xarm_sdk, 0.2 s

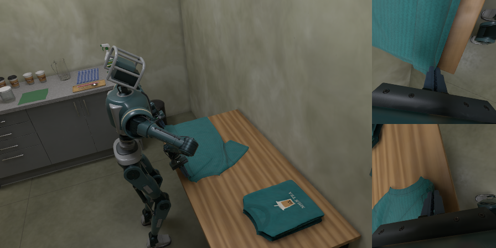R 268 -294 827, 30 -48 -83, -94 0 -34, 4. L 270 302 832, 34 0 -94, -94 -1 -34, 3. Base. Camera -26 -1566 2095, 21 80 -56, 95 -31 -10
right.set_servo_cartesian([267.7, -293.5, 826.6, -157.9, -26.7, -100.3])
right.set_gripper_position(30)
left.set_servo_cartesian([269.6, 301.5, 832.0, -159.9, -0.2, -89.4])
left.set_gripper_position(26)
base.move(0.0, 0.0, 0.0)

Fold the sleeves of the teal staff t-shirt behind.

right.set_servo_cartesian([265.8, -294.5, 826.6, -158.5, -26.8, -100.1])
right.set_gripper_position(215)
left.set_servo_cartesian([266.7, 301.5, 831.1, -160.4, -0.1, -89.4])
left.set_gripper_position(219)
base.move(-0.1, -0.1, 0.0)
